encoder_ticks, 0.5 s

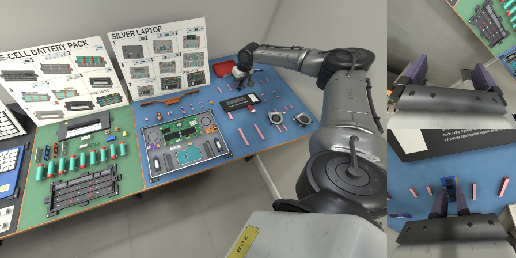R joints 68 82 -88 79 91 -70 -156, 420 -648 24, 0 0 -100, 46 89 0, 20. L joints 125 60 -112 93 107 -98 31, 511 403 334, 0 0 -100, 0 -100 0, 94. Torso joints 302. Base. Head -48 62. Camera 203 -48 612, 31 -35 -88, -74 -67 0
2822,2983,1042,2951,3081,1257,274,20,3470,2730,776,3108,3270,933,2403,94,302,0,0,2048,1502,2753

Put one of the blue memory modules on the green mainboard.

2803,2973,1036,2940,3084,1282,272,20,3471,2730,776,3108,3270,932,2402,94,301,0,0,2048,1503,2753
